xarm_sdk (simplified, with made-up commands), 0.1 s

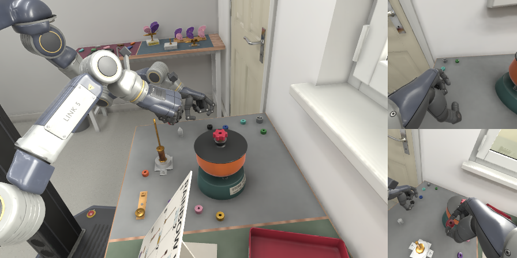R 516 33 234, -4 34 -94, 99 16 1, 9, tips 15 30 124, 15 62 125, 7 45 63, -10 43 56, -22 42 51. L 572 244 93, 25 -43 -87, -87 -50 0, 29, tips 16 -16 107, 16 -77 108, 6 -43 74, -10 -40 66, -21 -39 60. Base. Camera 676 -497 585, -15 80 -58, 99 12 -8
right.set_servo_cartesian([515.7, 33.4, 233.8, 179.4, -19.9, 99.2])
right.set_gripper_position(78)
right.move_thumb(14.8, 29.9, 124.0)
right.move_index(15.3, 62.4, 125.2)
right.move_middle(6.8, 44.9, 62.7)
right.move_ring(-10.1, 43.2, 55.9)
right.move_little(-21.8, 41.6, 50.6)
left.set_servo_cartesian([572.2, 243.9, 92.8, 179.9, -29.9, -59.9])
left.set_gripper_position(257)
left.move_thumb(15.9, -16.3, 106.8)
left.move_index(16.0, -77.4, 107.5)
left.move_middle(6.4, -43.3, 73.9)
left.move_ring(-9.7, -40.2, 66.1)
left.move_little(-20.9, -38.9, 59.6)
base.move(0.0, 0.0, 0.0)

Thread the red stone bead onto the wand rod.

right.set_servo_cartesian([476.2, 61.9, 237.6, 179.8, -20.0, 105.4])
right.set_gripper_position(0)
right.move_thumb(16.8, 46.1, 119.3)
right.move_index(17.3, 47.4, 120.2)
right.move_middle(6.7, 44.4, 63.4)
right.move_ring(-10.2, 43.5, 55.7)
right.move_little(-21.3, 41.2, 51.4)
left.set_servo_cartesian([572.3, 243.8, 92.9, 179.9, -29.9, -59.8])
left.set_gripper_position(262)
left.move_thumb(15.4, -16.3, 107.4)
left.move_middle(6.4, -43.3, 74.0)
left.move_ring(-9.7, -40.3, 65.4)
left.move_little(-20.6, -38.9, 59.6)
base.move(0.1, 0.0, 0.0)
